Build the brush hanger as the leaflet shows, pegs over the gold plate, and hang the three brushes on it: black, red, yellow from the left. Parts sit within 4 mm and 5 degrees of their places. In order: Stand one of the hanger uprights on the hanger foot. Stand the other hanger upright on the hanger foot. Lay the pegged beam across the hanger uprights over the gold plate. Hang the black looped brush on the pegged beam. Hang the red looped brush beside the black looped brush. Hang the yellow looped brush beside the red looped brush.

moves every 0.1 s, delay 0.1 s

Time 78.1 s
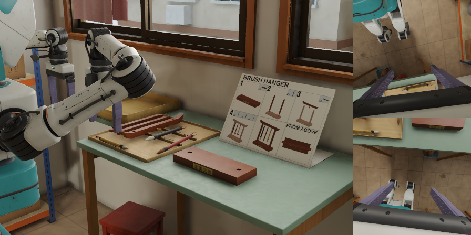C517 R441612582500600500566500425128e472558515 L391620652500600500434500575128e320564673

hold
R500497500 L500497500
R500491500e500491500 L500491500e500491500
R500483500e500482500 L500483500e500482500
R500477500e500478500 L500477500e500478500
R500474500e499478500 L500474500e500478499
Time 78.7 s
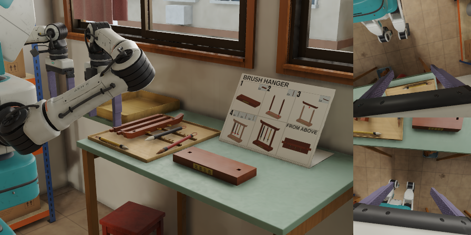C517 R441605582500600500566500425128e472552515 L391613652500600500434500575128e320557672

R500477500e499480500 L500477500e500480500
R500482500e500481500 L500481500e500481500
R500484500e501482500 L500484500e500482501
R500489500e502484500 L500489500e500484501
R500496500
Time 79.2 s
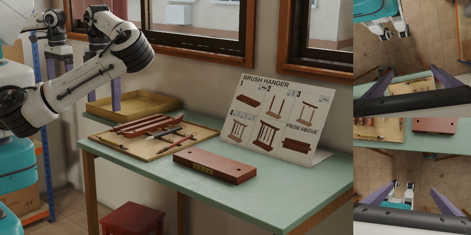C517 R441595582500600500566500425128e472541515 L391602652500600500434500575128e320547673

hold
hold
hold
hold
B502500497
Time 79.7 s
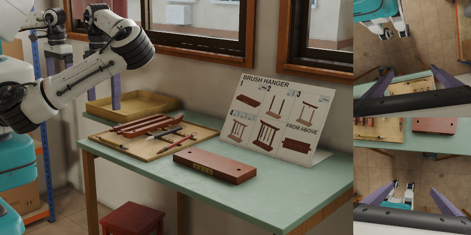C517 R441595582500600500566500425128e472541515 L391603652500600500434500575128e320546673

B509500486
B521499469
R502501500 B532499453
L504501501 B539498443
B542498438
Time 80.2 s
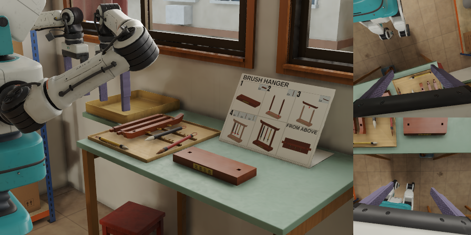C517 R455595578500600500556500417128e477541507 L415603654500600500444500583128e347546684

R500500499 B541498440
L500500499 B535498449
B525499462
L498499499 B513499479
R498498500
